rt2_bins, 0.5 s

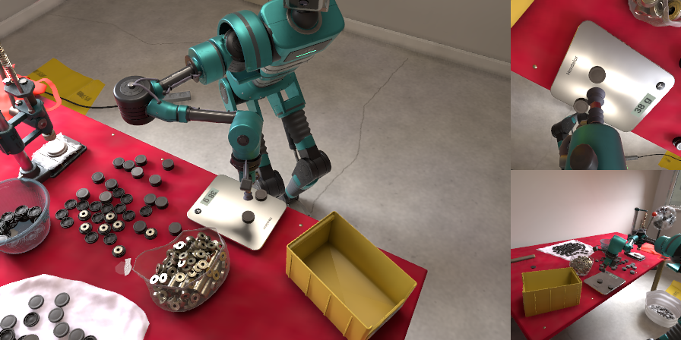R 398 -335 93, 23 -10 -97, -25 -97 4, 40. Camera 962 -620 935, -57 31 -76, 48 88 0

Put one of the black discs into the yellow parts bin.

0 133 124 87 140 157 129 255
